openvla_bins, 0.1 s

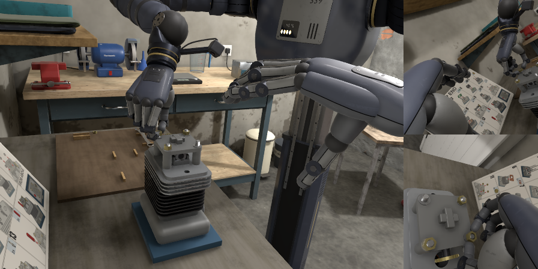R -87 6 599, -8 92 38, -21 35 -91, 7, tips 18 31 106, 18 63 107, 6 44 72, -10 39 63, -21 39 56. L 81 0 344, -57 53 63, 55 81 -18, 96, tips 15 12 123, 21 -106 124, 4 -107 125, -13 -107 121, -28 -103 103. Base. Camera 1286, 7 -93 -36

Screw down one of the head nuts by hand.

128 128 127 130 105 118 20 128 128 128 128 128 128 128 128 128 128 128 128 128 128 128 128 128 128 128 128 128 255 128 128 128 128 128 128 128 128 128 128 128 128 128 128 128 128 128 128
